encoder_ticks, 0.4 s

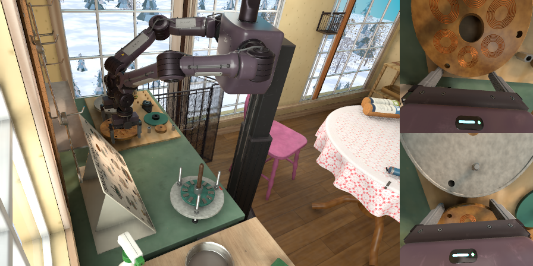R joints 86 15 -124 57 -58 15 31, 589 -165 43, 0 -1 -100, -96 -28 0, 109. L joints 87 -3 -126 59 -57 15 83, 539 8 43, 0 1 -100, -96 -28 0, 110. Torso joints 859. Base. Camera 500 1080 836, -23 -79 -57, -97 20 11
3028,2216,634,2691,1390,2217,2402,109,3036,2016,615,2714,1394,2213,2993,110,859,0,0,2048

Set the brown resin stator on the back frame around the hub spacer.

3027,2211,640,2699,1391,2211,2410,109,3028,1994,615,2684,1394,2224,2989,110,859,0,0,2048
